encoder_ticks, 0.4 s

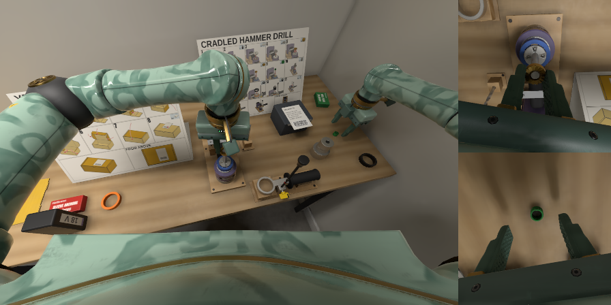R joints 73 51 -83 63 108 -88 -65, 530 -441 49, 1 0 -100, -98 -22 -1, 60. L joints 80 15 -81 112 122 -124 135, 353 9 176, -1 0 -100, 5 100 0, 23. Torso joints 395. Base. Camera 115 -1 556, 51 -1 -86, -1 -100 0
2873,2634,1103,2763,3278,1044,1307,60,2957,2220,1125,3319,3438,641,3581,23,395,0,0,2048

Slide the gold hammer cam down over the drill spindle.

2873,2633,1103,2763,3278,1044,1307,60,2937,2221,1120,3316,3413,647,3572,0,395,0,0,2048
